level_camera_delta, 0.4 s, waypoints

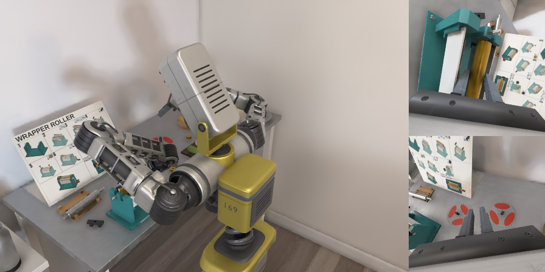R -199 709 1399, -71 71 4, 5 0 100, 14. L -266 823 1041, -67 73 17, -61 -66 45, 34. Base. Camera 1794, 0 51 86, 100 1 0

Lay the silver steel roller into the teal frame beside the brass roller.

R500500500499501501500 L508492497500499499499 B500500500
